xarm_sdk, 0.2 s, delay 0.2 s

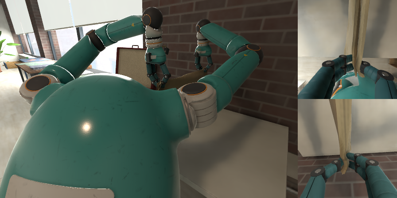R 604 -348 385, 22 -16 -96, 57 82 -1, 1, tips 0 -12 145, 12 5 146, -12 7 146. L 283 -108 383, 12 -9 -99, -58 -81 0, 0, tips 0 26 144, 12 8 143, -12 10 141. Base. Camera -293 -160 552, 91 14 -38, 15 -99 0
right.set_servo_cartesian([603.6, -348.1, 385.2, -179.3, 15.8, 145.3])
right.set_gripper_position(8)
right.move_thumb(0.0, -12.4, 145.4)
right.move_index(11.5, 5.3, 146.4)
right.move_middle(-11.5, 6.6, 146.5)
left.set_servo_cartesian([283.1, -108.1, 383.0, -180.0, -8.7, -35.7])
left.set_gripper_position(0)
left.move_thumb(0.0, 25.8, 143.6)
left.move_index(11.5, 8.4, 142.6)
left.move_middle(-11.5, 9.8, 141.4)
base.move(0.0, 0.0, 0.0)

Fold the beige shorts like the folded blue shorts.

right.set_servo_cartesian([611.9, -337.1, 347.3, -179.5, 15.9, 145.4])
right.set_gripper_position(0)
right.move_thumb(0.0, 10.3, 133.6)
right.move_index(11.5, -11.5, 138.0)
right.move_middle(-11.5, -10.5, 138.3)
left.set_servo_cartesian([291.9, -96.3, 344.2, -183.2, -8.6, -35.1])
left.move_thumb(0.0, 12.9, 139.5)
left.move_index(11.5, 15.3, 137.7)
left.move_middle(-11.5, 16.2, 137.4)
base.move(0.1, 0.0, 0.0)
